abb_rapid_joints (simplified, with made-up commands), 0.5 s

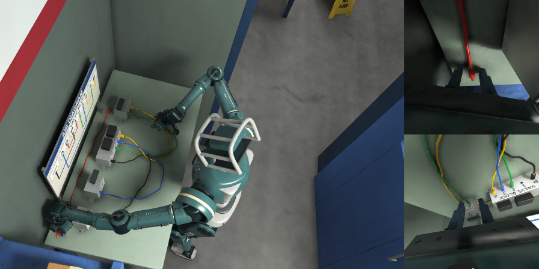R joints 101 43 -103 126 -118 78 -92, 455 -140 179, 51 -1 -86, 1 100 0, 32. L joints 77 40 -101 30 88 -69 79, 572 541 14, 2 24 -97, -100 7 0, 36. Torso joints 468. Base. Camera 3 748 1910, 10 -48 -87, -87 -46 15
T_ROB_R: MoveAbsJ [101.3,43.4,-103.4,125.9,-117.5,78.1,-92.3], v10, fine, tool0;
T_ROB_R: g_MoveTo 32.1;
T_ROB_L: MoveAbsJ [77.3,40.5,-101.1,30.0,87.8,-68.8,79.5], v10, fine, tool0;
T_ROB_L: g_MoveTo 36.4;
Set_torso [467.9];
Set_base [0.0,0.0,0.0];

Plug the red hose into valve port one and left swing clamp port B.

T_ROB_R: MoveAbsJ [101.3,43.3,-103.4,125.7,-117.4,78.1,-92.3], v10, fine, tool0;
T_ROB_L: MoveAbsJ [77.0,40.2,-101.0,29.5,87.9,-68.6,79.3], v10, fine, tool0;
T_ROB_L: g_MoveTo 0.4;
Set_base [0.0,-0.2,0.0];
